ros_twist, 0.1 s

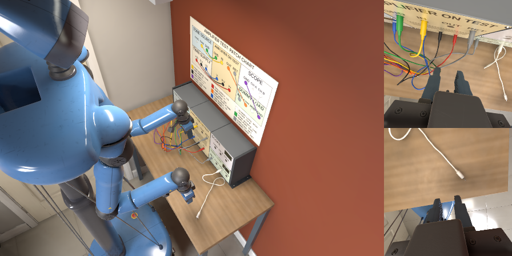R 313 -261 151, 14 0 -99, 0 -100 0, 26. L 493 32 226, 20 -1 -98, 0 -100 1, 30. Base. Camera 21 -781 1318, 35 57 -74, 85 -52 0

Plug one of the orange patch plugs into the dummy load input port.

right_twist: {linear: {x: 0.000, y: 0.000, z: 0.000}, angular: {x: 0.00, y: 0.00, z: 0.00}}
right_gripper: {position: 0.026}
left_twist: {linear: {x: -0.096, y: 0.224, z: -0.033}, angular: {x: -0.05, y: -0.01, z: 0.00}}
left_gripper: {position: 0.030}
cmd_vel: {linear: {x: 0.000, y: 0.000}, angular: {z: 0.00}}
